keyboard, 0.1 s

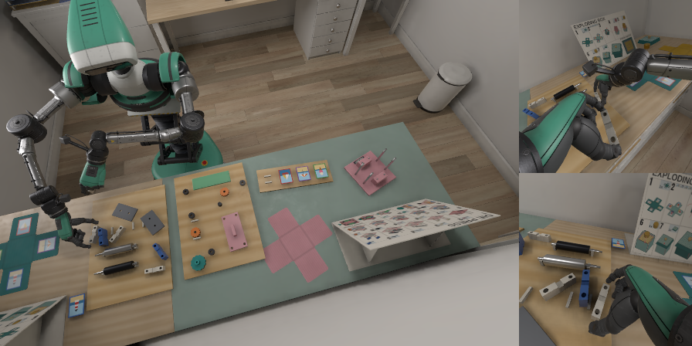R -720 987 210, 43 90 -1, -2 -1 -100, 56, tips 15 -2 124, 15 95 125, 6 44 74, -10 40 66, -22 39 59. L -701 882 386, -43 90 4, 9 0 100, 45, tips 16 -4 125, 16 -83 125, 6 -45 62, -10 -43 56, -22 -42 51. Base. Camera 1021, -3 90 43, 100 4 0

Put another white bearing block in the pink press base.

R> f1 x9 thumb 0 1 0 index 0 -2 0 L> x15
